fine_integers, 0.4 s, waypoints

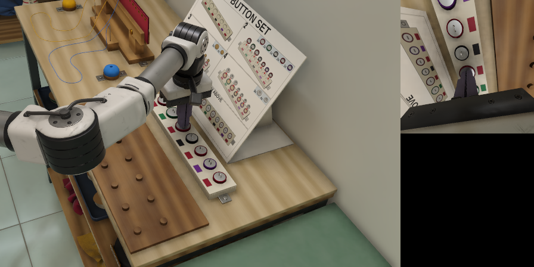R 761 193 40, 1 1 -100, -90 -44 -2, 2. Camera 716 -663 774, 8 74 -67, 100 -2 10
76106,19286,4047,-26527,16488,-73,155

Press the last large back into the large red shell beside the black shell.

76123,19304,4559,-26586,16513,-23,35
